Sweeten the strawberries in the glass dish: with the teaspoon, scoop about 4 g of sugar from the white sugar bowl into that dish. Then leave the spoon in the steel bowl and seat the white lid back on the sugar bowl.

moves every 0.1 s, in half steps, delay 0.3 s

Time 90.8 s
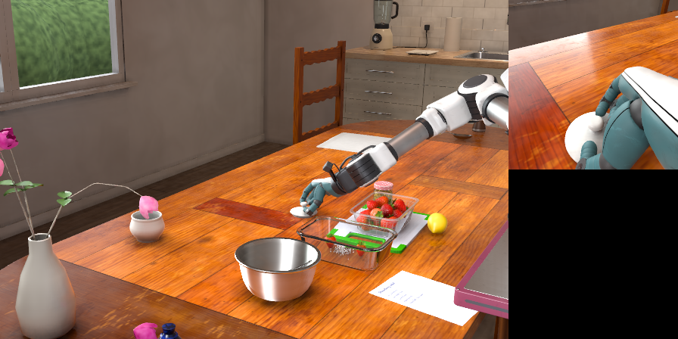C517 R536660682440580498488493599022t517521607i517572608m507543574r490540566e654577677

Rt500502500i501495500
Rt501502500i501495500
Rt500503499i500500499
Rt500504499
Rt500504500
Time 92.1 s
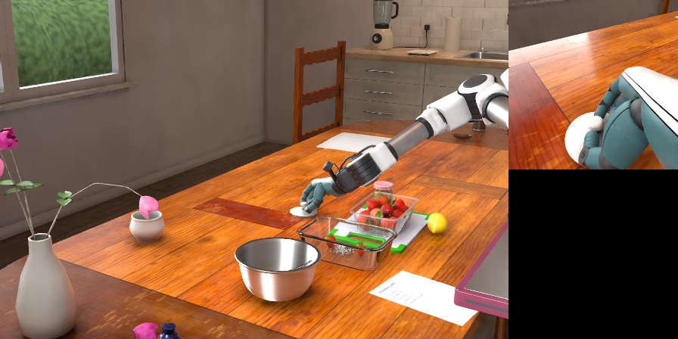C517 R536659682440580498488493599007t518532606i518565608m507543574r490540566e654577677

Rm500500497r500500497
Rt500501500m500500497
R500494497t500502500i501497499r500501498
R500480497
R496458495
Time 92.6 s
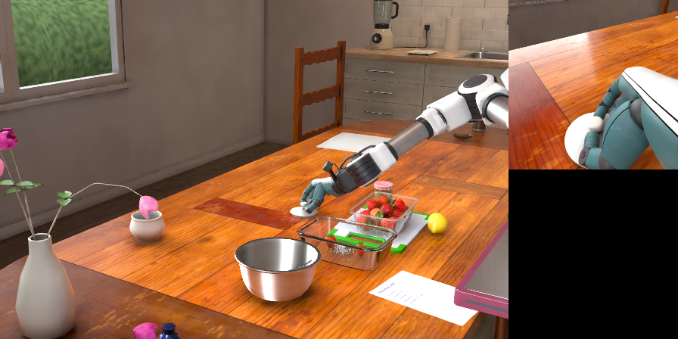C517 R536659682440580498488493599007t518532606i518564608m507544569r490540561e654577677

R489428494
R481404490e490422485
R470402484t500503499i500497499
R457416479500498500500t500504499m500501499
R439440473500494500500t500505498i500496498m500501498r500501499
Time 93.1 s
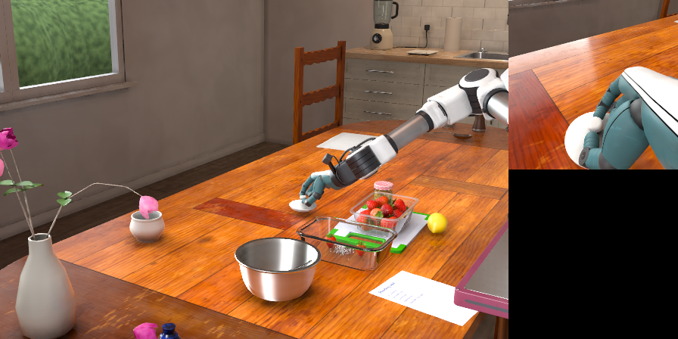C517 R535652682440580498488493599007t518532606i518563608m507544567r490541559e654571676

R424462465500492500500t501505498m500500497r500501498
R408480459500492500500i501495498m500500497r500501498
R401490457500490500500t501506498i501494498r500501498
R401494457500490500500m500501499
R399496455500490500500t501506497
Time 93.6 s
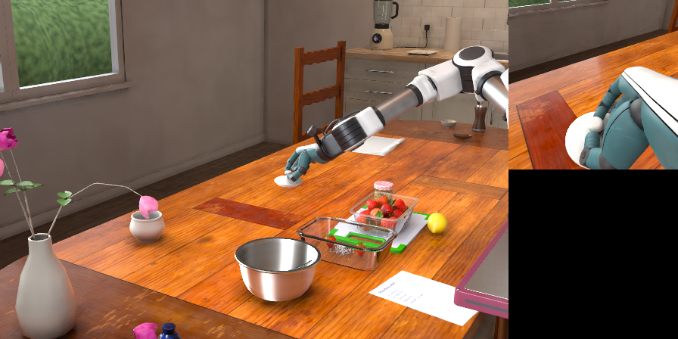C517 R522634676440580496484493599006t517532606i518563607m507544565r490542558e644558672

R397496455501490502500t501505498i501495498
R397494455501490502500t501506497
R399494455501490502500i501494497
R401494457500492500500
R397496455500490500500
